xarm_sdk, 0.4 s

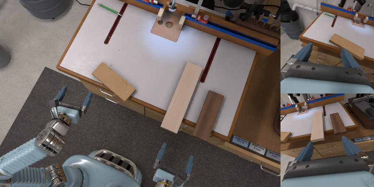R 406 -276 1077, 88 -1 -47, -1 -100 0, 94. L 462 163 1077, 87 16 -47, 18 -98 0, 94. Camera 357 -171 1952, 22 12 -97, 40 -92 -2
right.set_servo_cartesian([405.7, -275.8, 1077.4, -179.7, -62.2, -0.8])
right.set_gripper_position(850)
left.set_servo_cartesian([462.3, 162.8, 1077.3, -179.8, -62.1, 10.0])
left.set_gripper_position(850)

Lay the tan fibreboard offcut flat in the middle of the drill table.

right.set_servo_cartesian([405.6, -275.8, 1077.8, -179.7, -62.3, -0.8])
left.set_servo_cartesian([501.5, 197.6, 1062.7, -179.7, -62.0, 9.4])
